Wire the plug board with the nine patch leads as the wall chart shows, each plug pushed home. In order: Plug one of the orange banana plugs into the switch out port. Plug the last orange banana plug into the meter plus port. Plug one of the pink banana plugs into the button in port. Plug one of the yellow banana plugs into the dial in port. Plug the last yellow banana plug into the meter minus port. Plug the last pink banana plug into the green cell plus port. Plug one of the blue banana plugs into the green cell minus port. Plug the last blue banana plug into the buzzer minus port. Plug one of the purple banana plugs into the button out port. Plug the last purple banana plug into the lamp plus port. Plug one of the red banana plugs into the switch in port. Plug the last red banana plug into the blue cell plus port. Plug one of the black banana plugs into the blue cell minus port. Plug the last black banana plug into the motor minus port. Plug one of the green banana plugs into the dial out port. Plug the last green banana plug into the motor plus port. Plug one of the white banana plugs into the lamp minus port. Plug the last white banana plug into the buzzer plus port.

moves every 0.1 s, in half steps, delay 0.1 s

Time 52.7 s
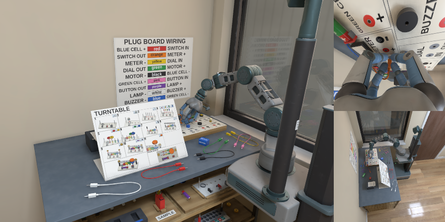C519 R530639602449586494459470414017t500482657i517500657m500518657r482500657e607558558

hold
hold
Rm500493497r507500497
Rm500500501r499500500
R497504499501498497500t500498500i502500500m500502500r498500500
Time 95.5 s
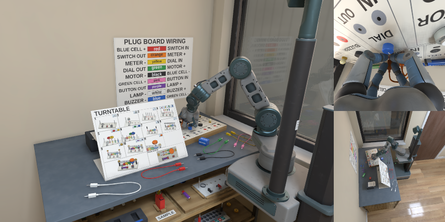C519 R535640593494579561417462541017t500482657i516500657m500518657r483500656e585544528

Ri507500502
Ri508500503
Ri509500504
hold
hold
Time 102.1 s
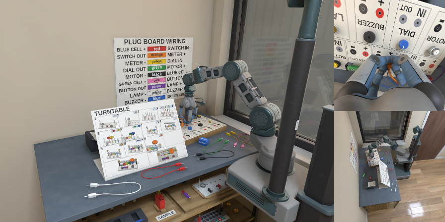C519 R535637597499600501401499489005t500493658i509500660m500517656r484500656e585550549

R506502498r543500465
R506500498t500523482i463500469m500467477r533500476
Rt500500495i491500489m500488493r511500493
R504500499t500484499i513500497m500505500r494500500
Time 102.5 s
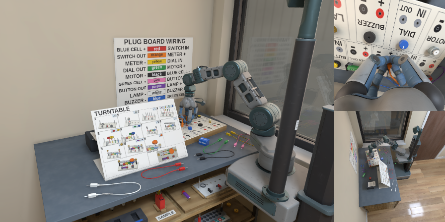C519 R535637597499600500401499489006t500492658i509500659m500517656r483500657e586550549

R500500500t500484500i516500499m500508501r492500501
R496500501m500508501r492500501
R492498503i508500501m500506501r494500501
R493498505m500504501r498500500
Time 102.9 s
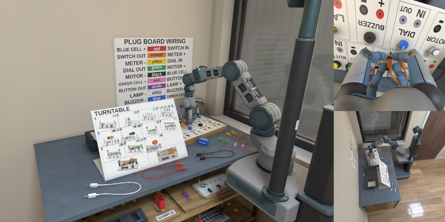C519 R535637597500600500401500489029t500477657i523500657m500524657r476500657e585550549

R493496505m500503501
Rr501500500
R496498501m500501500
R498500501
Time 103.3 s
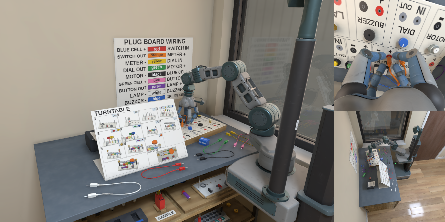C519 R534637598500600500401500489032t500476657i524500657m500527658r474500657e584551549

hold
Rm500500501
Rt500504500i495500500m500496500r505500500
Rm500495500
R500498500t500504500m500494500r505500500
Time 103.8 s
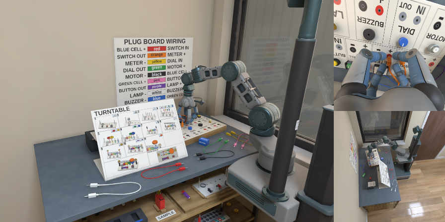C519 R534637598500600500401500489028t500478657i523500657m500525658r477500658e584551549

Rt500505500i495500500m500494500r505500500
Ri495500500m500494500r505500500
Rt500505500i495500500m500494500r505500500
Rt500505500i495500500m500494500r506500500
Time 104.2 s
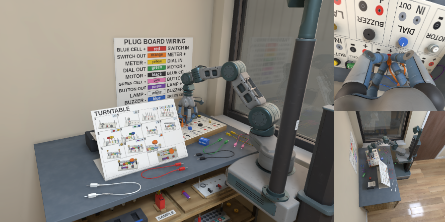C519 R534636598500600500401500489016t500483657i517500657m500518658r482500658e584551549

Rt500501500i499500500m500498499r502500499
Rt500513493i480500489m500480489r520500489
Rt500524485i464500475m500463474r537500474
Rt500532477i454500461m500453461r547500461
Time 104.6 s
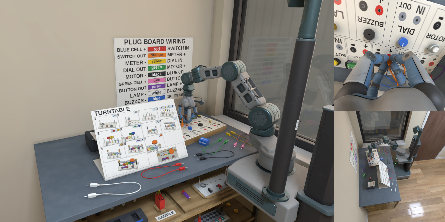C519 R534636598500600500401500489011t500486657i515500657m500516658r484500658e584551549

hold
Rt500527480i458500463m500457463r543500463
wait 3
R500502500
hold
hold
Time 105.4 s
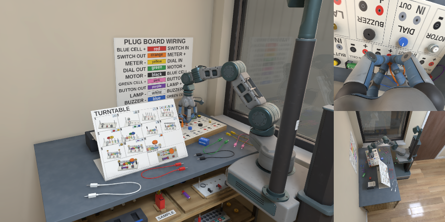C519 R534636598500600500401500489005t500489655i512500656m500513657r488500657e584551549

hold
R502506499
R503510501
R503512501
R502512499
R502514499
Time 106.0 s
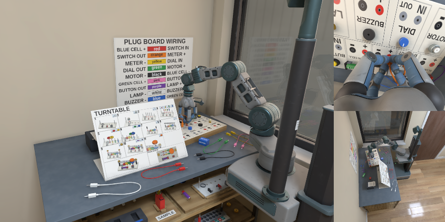C519 R534637598499600500401500489005t500489655i512500656m500513657r488500657e584551550

R502516499
R502518499
R502520499
hold
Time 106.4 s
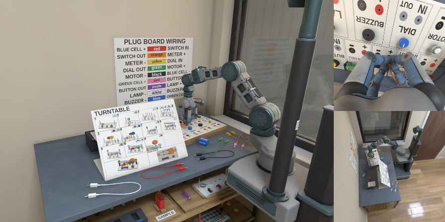C519 R534638598499600500401499489005t500489655i512500656m500513657r488500657e584551550

R500514500
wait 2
R500510500t500524484i462500469m500461468r539500468
R500508500t500510493i480500485m500478485r521500485
R500506500t500493501i504500498m500502498r497500498
R500504500t500487502i513500501m500511501r488500501
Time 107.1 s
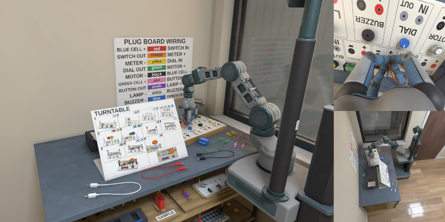C519 R534639598499600500401499489005t500489655i512500656m500513657r487500657e584552550

Rt500486503i514500502m500513501r487500501
R500500500i512500502m500513502r488500502
R500498500t500497501i504500501m500510501r495500501
R500496500r500500501
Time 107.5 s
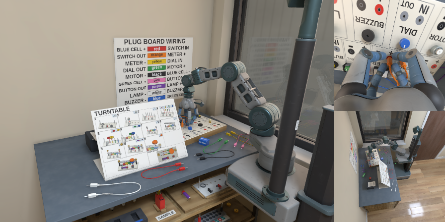C519 R534639598500600500401500489030t500475657i525500657m500524657r476500657e584552550

R500496500t500501500m500504501r501500500
R498494501i499500500m500502501
R498488501m500500501
R499478498m500499500
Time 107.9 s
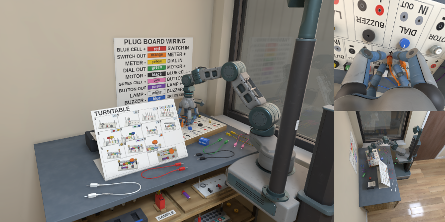C519 R534638598500600500401500489035t500475658i525500657m500529658r475500657e584552550

R500458500m500498500
R500434500m500498500
R500406500m500497500
R500386500
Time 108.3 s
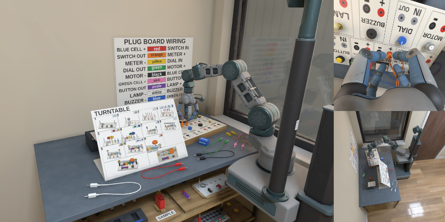C519 R534630598499600500401500489034t500475658i525500657m500528658r475500657e585549548

R500380500m500498499
R500386500e494498500
R500412500e490508508
R503444501
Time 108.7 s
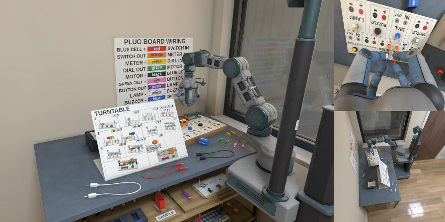C519 R534605598499600500401499489031t500475658i525500657m500525657r475500657e585546546

R500476500
R500494500
hold
hold
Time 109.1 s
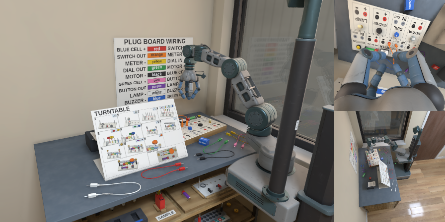C519 R534598598500600500401500489031t500475658i525500657m500525657r475500657e583547547

R518504485494504494500
R538508469489508487500
R563512452484514478500
R582514439480518473500
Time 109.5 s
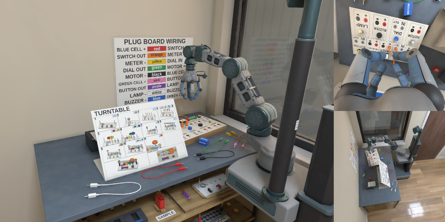C519 R538599595504600496400504492031t500475658i525500657m500525657r475500657e585546546

R592518431477520470500
R597518427478522470500
R601520425478522470500
R603520425479524471500
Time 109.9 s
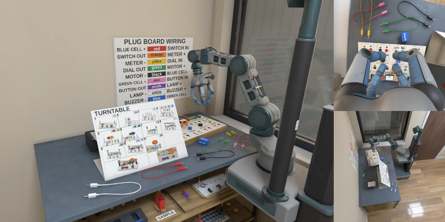C519 R557602580522595480403523504031t500475658i525500657m500525657r475500657e594542543

R601522425480528473500
R596524429481530477500
R576530445482530485500
R556536461482530492500
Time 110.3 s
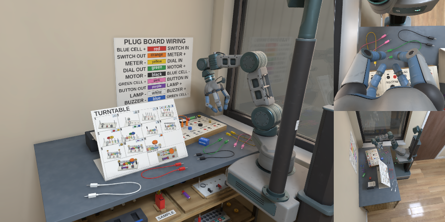C519 R578607565533586462411542517031t500475658i525500657m500525657r475500657e604538536

R542540468485530495500e462494490
R537540472488530496500
R529536479489528500500
R518534485490526502500
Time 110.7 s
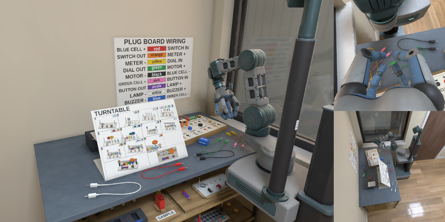C519 R589614557526580446418548532031t500475658i525500657m500525657r475500657e598536533

R515534488490524502500
R516532490492524501500
R514532491492526503500
R514534491489530506500
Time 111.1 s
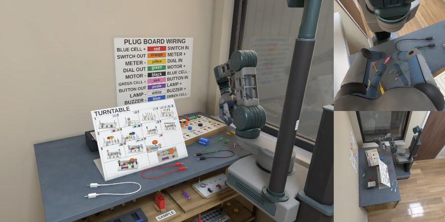C519 R592621554513576436424549543031t500475658i525500657m500525657r475500657e590537535

R516540492486538507500
R520544491481544507500e502558542
R521546488477548508500
R519550489474552509500
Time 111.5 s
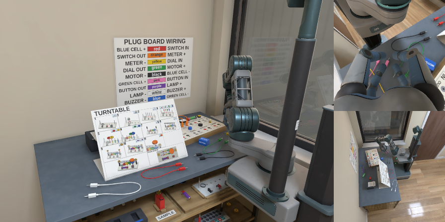C519 R595629552491568428435551556031t500475658i525500657m500525657r475500657e589545542

R520548491477544506500
R512544493484526504500
R505530496492512501500
R501514497
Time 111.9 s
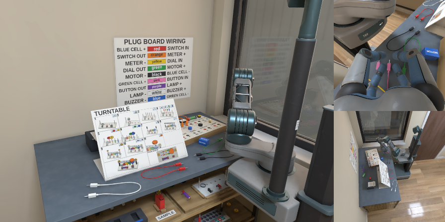C519 R597639550466555424451558565031t500475658i525500657m500525657r475500657e596561549

hold
hold
hold
R501518502500502500500
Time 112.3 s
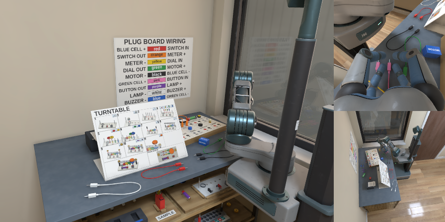C519 R597640550464554424452559565031t500475658i525500657m500525657r475500657e596563550

R503534501500504500500
R502536499500504500500
R500528500
R500518500
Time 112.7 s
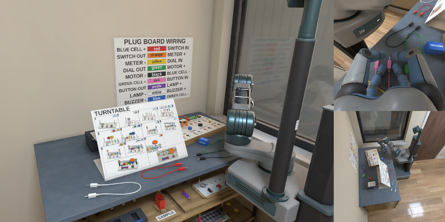C519 R598646550463554425453559566031t500475658i525500657m500525657r475500657e597569551

hold
hold
Rm500501501
Rt500507500i493500500m500492501r508500501
Rm500489498r511500498
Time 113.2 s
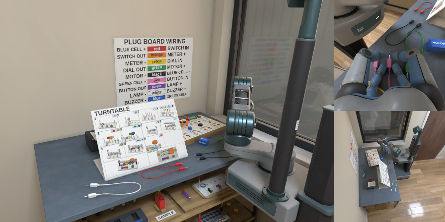C519 R598648550462554425454559566029t500475658i525500657m500523657r477500657e596571551

hold
Rm500493498
hold
hold
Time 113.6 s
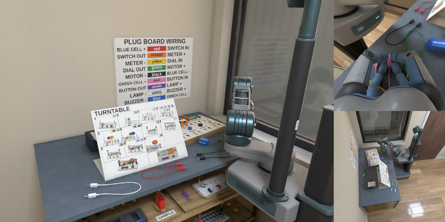C519 R598648550463554425454559566018t500482658i518500657m500519657r481500658e596571551

hold
hold
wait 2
Rm500483491r516500492
Rm500482491r517500491
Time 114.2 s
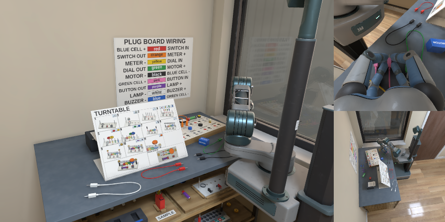C519 R598648550463554425454559566018t500482658i518500657m500519658r481500658e596571551

Rm500483491
hold
hold
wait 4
R500474500
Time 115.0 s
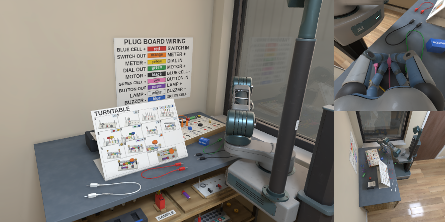C519 R598648550463554425454559566017t500482658i518500657m500518657r482500657e596571551

R501444502502502499500
R506410504509506495500
R510388505514510491500
R514372503525510487500
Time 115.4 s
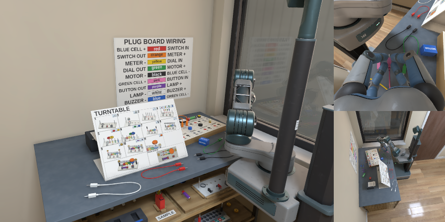C519 R599634551462559429457557570017t500482658i518500657m500518657r482500657e597561547

R515366505534508483500
R510362505543506478500
R507364502549506476500
R504370499553504477500
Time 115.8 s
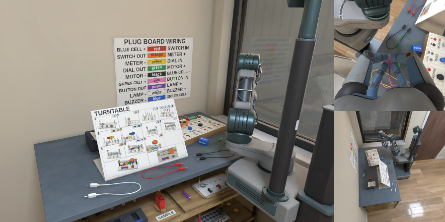C519 R601606552468581450469541586017t500482658i518500657m500518657r482500657e593540527

R501378496553502477500
R499390496552502479500
R499400496549502482500
R499404496547500483500
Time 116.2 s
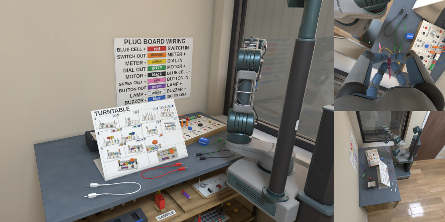C519 R602582553482597486475509596017t500482658i518500657m500518657r482500657e585533501

R499404496545500484500
R499404496546500486500
R499406496545498488500
R499408496545498488500
